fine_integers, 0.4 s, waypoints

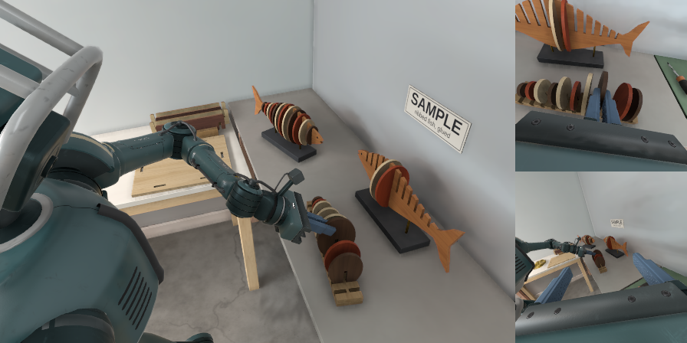R 333 -407 316, 53 84 -8, 84 -53 -2, 110. L 515 67 118, 80 -26 -55, -31 -95 0, 6. Base. Camera 204 -372 681, 27 75 -60, 91 -40 -8
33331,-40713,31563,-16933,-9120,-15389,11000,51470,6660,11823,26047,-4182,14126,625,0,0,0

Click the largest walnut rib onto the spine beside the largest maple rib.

33316,-40720,31568,-16933,-9122,-15392,11000,54642,8336,27298,26418,-3399,14265,0,4,10,0
